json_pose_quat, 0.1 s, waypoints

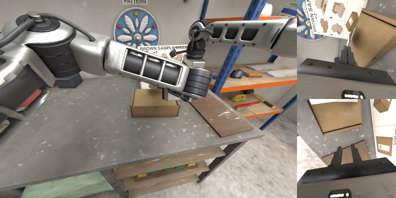R 550 -184 144, 1 0 -100, 100 3 1, 28. L 508 -51 168, 85 27 -46, -47 -1 -88, 0. Base. Head 0 37. Camera 127 -1 374, 80 0 -60, 0 -100 0
{"right": {"position": [0.550, -0.184, 0.144], "rotation": [0.004, 0.698, 0.716, 0.002], "gripper": 0.028}, "left": {"position": [0.508, -0.051, 0.168], "rotation": [0.440, -0.655, 0.548, -0.280], "gripper": 0.000}, "base": [0.000, 0.000, 0.000], "head": [0.001, 0.650]}

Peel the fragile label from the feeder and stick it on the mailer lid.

{"right": {"position": [0.550, -0.183, 0.144], "rotation": [0.006, 0.698, 0.716, 0.002]}, "left": {"position": [0.508, -0.052, 0.168], "rotation": [0.440, -0.650, 0.551, -0.283]}, "head": [-0.003, 0.650]}
